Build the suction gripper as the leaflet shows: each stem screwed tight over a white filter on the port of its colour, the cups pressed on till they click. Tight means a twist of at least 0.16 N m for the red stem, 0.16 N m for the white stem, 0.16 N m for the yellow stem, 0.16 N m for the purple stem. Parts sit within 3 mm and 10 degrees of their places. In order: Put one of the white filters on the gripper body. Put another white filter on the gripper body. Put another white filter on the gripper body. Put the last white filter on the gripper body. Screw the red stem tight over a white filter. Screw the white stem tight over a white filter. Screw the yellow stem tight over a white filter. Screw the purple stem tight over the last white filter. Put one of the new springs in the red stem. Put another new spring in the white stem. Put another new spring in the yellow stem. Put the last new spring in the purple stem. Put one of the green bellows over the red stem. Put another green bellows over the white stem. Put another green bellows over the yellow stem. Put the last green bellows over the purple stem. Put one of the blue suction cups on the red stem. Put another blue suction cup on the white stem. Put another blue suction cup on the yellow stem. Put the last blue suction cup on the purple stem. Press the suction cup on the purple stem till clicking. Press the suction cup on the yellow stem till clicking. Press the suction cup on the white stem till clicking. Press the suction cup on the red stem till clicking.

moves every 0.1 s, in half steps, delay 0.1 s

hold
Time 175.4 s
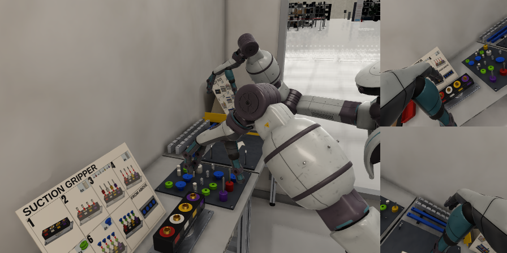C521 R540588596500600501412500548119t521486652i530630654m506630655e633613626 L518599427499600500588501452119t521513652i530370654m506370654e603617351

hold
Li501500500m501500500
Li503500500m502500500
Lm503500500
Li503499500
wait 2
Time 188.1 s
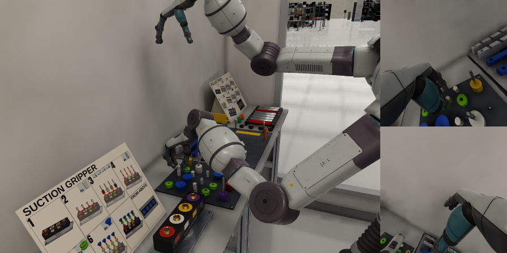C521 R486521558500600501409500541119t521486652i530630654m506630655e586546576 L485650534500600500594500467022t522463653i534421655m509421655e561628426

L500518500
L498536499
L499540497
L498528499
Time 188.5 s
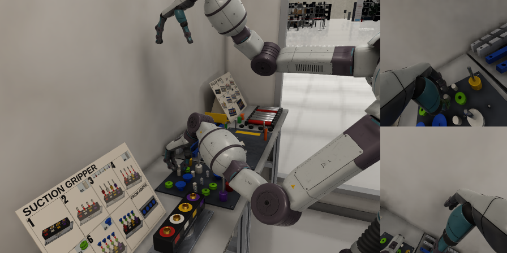C521 R486521558500600501409500541119t521486652i530630654m506630655e586546576 L485655533500600500594500467022t522463653i534421655m509421655e562629426

L500516500
hold
hold
hold
L500502500t500497500i500503500m500504500
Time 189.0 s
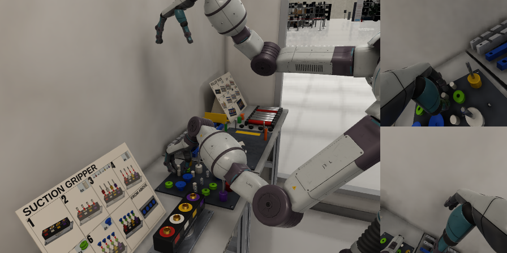C521 R486521558500600501409500541119t521486652i530630654m506630655e586546576 L485658533500600500594500467022t522463653i534421655m509421655e563630425

Lt500496500i500505500m500505500e495498496
L500502500t500496500i500505500m500505500
Lt500496500i500505500m500505500
Lt500497500i500505500m500505500
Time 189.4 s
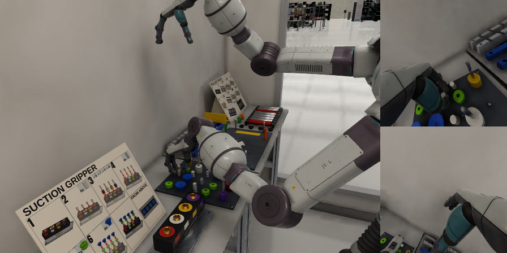C521 R486521558500600501409500541119t521486652i530630654m506630655e586546576 L485658533500600500594500467012t522459653i534426655m509426655e562630425

Lt500497500i500505500m500505500
Lt500501500i500506500m500506500
L500498500t500499499i500501499m500501499
L501480498t500495499i499501499m500502499
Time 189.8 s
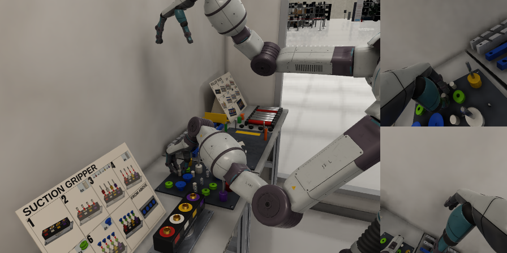C521 R486521558500600501409500541119t521486652i530630654m506630655e586546576 L485658533500600500594500467008t522459653i534431655m509431655e562630425

L500458496t500490498i499501499m499502498
L498432486t500490497i499503499m499503498
L498422472t500490498i499505499m499505498
L497422447500502500500t500492498
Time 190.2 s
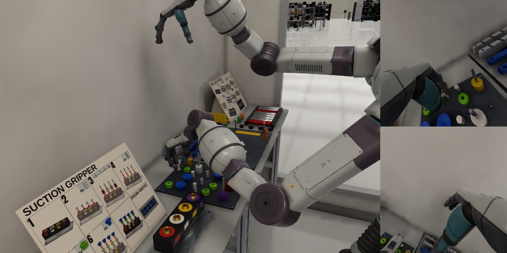C521 R486521558500600501409500541119t521486652i530630654m506630655e586546576 L485646531500600500594500467006t522456653i533429655m509430654e560627423

L498436423e483486438
L498458403498502499500i499505498m500505498e490492420
L497474394498502499500e499496411
L496486391499502497500
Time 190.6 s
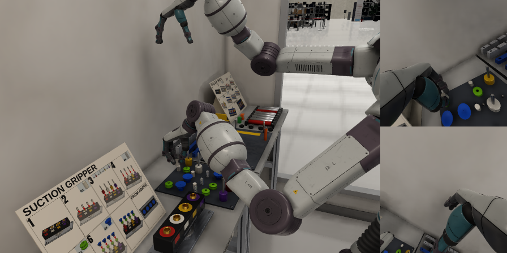C521 R486521558500600501409500540119t521486652i530630654m506630655e586546576 L485636515499600500594501465005t522456653i533430655m509431655e558625413

L496488391499502497500
L496490391499504497500
L498490390
L496488391500502500500
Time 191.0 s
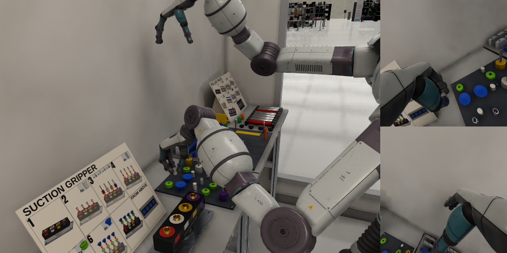C521 R486521558500600501409500541119t521486652i530630654m506630655e586546576 L484633492500600500593500463005t522456653i533430655m509431655e560625393

L497490392500502500500
L497490392e523476404
L496490391499502497500
L496488391
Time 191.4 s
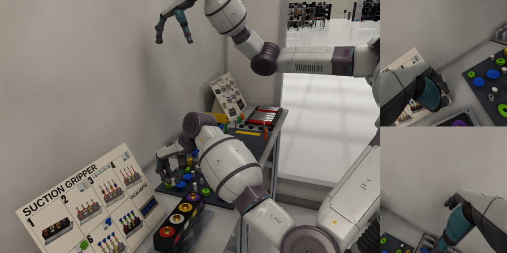C521 R486521557500600501409500540119t521486652i530630654m506630655e586546576 L483630466499600500592501462005t522456653i533430655m509431655e567621368

L497490392501502498500
L497488394500502500500
L497488394500502500500
L497488392
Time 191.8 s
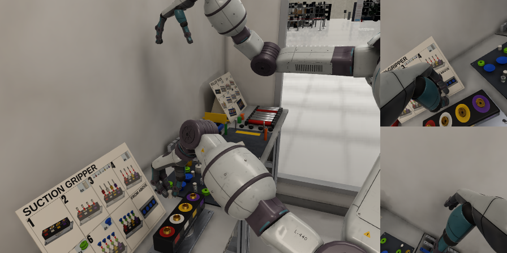C521 R486521558500600501409500540119t521486652i530630654m506630655e586546576 L483628447499600500592501460005t522456653i533430655m509431655e572616353

L497492394498502499500
L498504405
L498518423501502498500
L498530454501502498500
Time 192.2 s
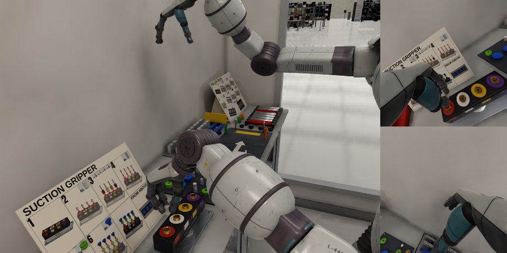C521 R486521557500600501409500540119t521486652i530630654m506630655e586546576 L482628426499600500591500459005t522456653i533430655m509431655e581608337

L498532481
L499524497
hold
hold
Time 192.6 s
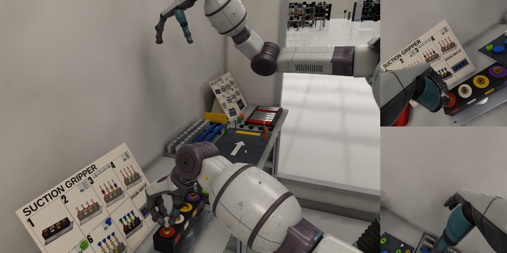C521 R486521558500600501409500541119t521486652i530630654m506630655e586546576 L482633421500600500591500458005t522456653i533430655m509431655e585607333

hold
L500506500
L498514499
L498518499
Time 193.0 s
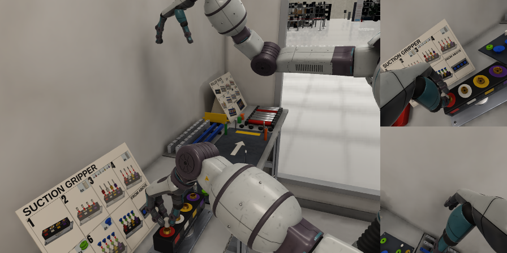C521 R486521557500600501409500541119t521486652i530630654m506630655e586546576 L482635421500600500591500458005t522456653i533430655m509431655e586607333

L499516502
L499514502
L500514500t499494498i500503499m500503499
Lt500498500i500501500m500501500
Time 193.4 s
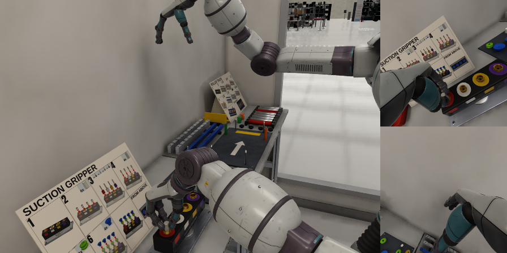C521 R486521558500600501409500541119t521486652i530630654m506630655e586546576 L482638422500600500591500458006t522456653i533430655m509431655e586609333

L500504500t500501500i500499500m500499500
hold
Lt500501500i500499500
Li500499500m500499500
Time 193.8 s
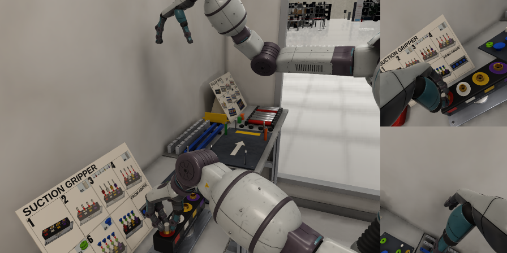C521 R486521558500600501409500541119t521486652i530630654m506630655e586546576 L482638422500600500591500458009t522458653i534429655m509429655e587609333

Lt500503500i500497500m500497500
Lt500507500i500492500m500490500
Lt500507500i500491500m500489500
Lt500504500i500494500m500493500
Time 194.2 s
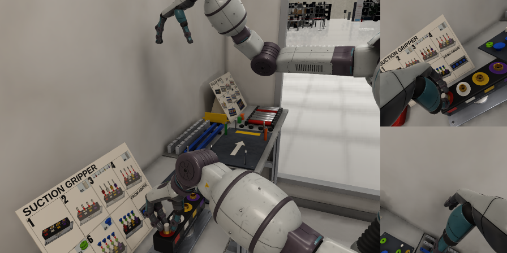C521 R486521558500600501409500541119t521486652i530630654m506630655e586546576 L482638422500600500591500458018t521462653i534423655m509423655e587609333

Lm500498500
Lm500501500
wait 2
L500480500
L500462509500502500500t500499500i500501500m500501500
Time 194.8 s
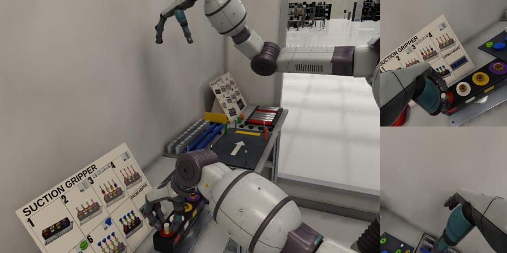C521 R486521558500600501409500541119t521486652i530630654m506630655e586546576 L482637422500600500591500458025t521465653i534419655m509420655e586608333

L500454536500508500500
L502462563500514500500
L501480589500520500500t500499500i500501500
L501498603500524500500
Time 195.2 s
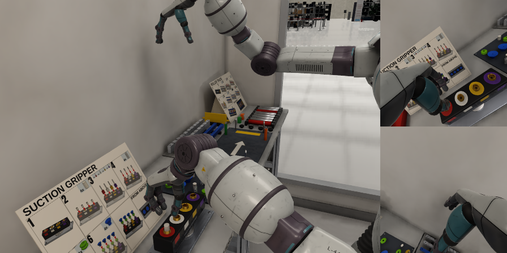C521 R486521557500600501409500541119t521486652i530630654m506630655e586546576 L482630430500600500588500452023t521464653i534420655m509420655e581608337

L502510610500524500500
L500510609502524501500
L501510607502524501500
L503510608502526501500
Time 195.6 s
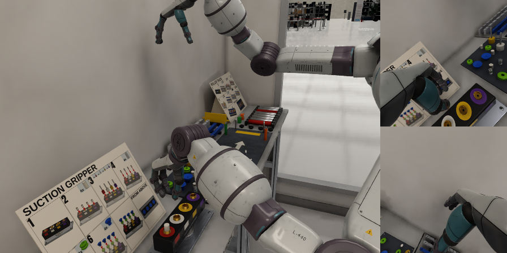C521 R486521558500600501409500541119t521486652i530630654m506630655e586546576 L482631453500600500578500437022t522463653i534421655m509420655e571613351

L503510608500526500500
L503508608500524500500
L503508608502524501500
L503510608502524501500
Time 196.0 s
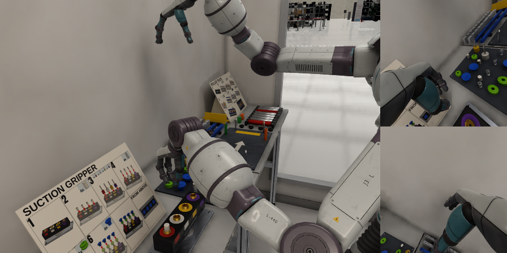C521 R486521558500600501409500541119t521486652i530630654m506630655e586546576 L483634479500600499563500423022t522463653i534421655m509420655e561617372

L503510608502524501500
L503508608502524501500
L503508608502524501500
L503510608502524501500
